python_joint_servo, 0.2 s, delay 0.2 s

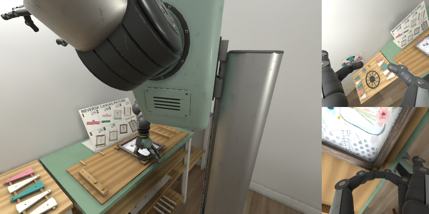R joints 63 53 -122 117 -45 -37 -47, 276 -256 40, 1 -1 -100, -98 -18 0, 0, tips 0 -8 126, 23 89 140, 0 4 127, -23 87 140. L joints 146 33 -99 128 -62 2 -146, 497 14 666, 68 -35 -65, -73 -45 -52, 53, tips 0 36 132, 23 -103 129, 0 -34 134, -23 -102 129. Torso joints 916. Base. Camera -32 434 611, 28 -91 -32, -95 -30 2
right.servo_j([1.108, 0.923, -2.129, 2.045, -0.792, -0.647, -0.812])
right.gripper.move(0.000)
right.move_thumb(0.000, -0.008, 0.126)
right.move_index(0.023, 0.089, 0.140)
right.move_middle(0.000, 0.004, 0.127)
right.move_ring(-0.023, 0.087, 0.140)
left.servo_j([2.544, 0.581, -1.731, 2.236, -1.080, 0.033, -2.547])
left.gripper.move(0.053)
left.move_thumb(0.000, 0.036, 0.132)
left.move_index(0.023, -0.103, 0.129)
left.move_middle(0.000, -0.034, 0.134)
left.move_ring(-0.023, -0.102, 0.129)
torso.move(0.916)
base.move(0.000, 0.000, 0.000)

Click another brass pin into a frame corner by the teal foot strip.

right.servo_j([1.162, 0.951, -2.130, 2.124, -0.865, -0.650, -0.746])
right.move_thumb(0.000, -0.012, 0.127)
right.move_index(0.023, 0.098, 0.133)
right.move_middle(0.000, 0.006, 0.128)
right.move_ring(-0.023, 0.095, 0.135)
left.servo_j([2.547, 0.583, -1.729, 2.240, -1.082, 0.035, -2.543])
left.move_index(0.023, -0.102, 0.130)
left.move_middle(0.000, -0.035, 0.134)
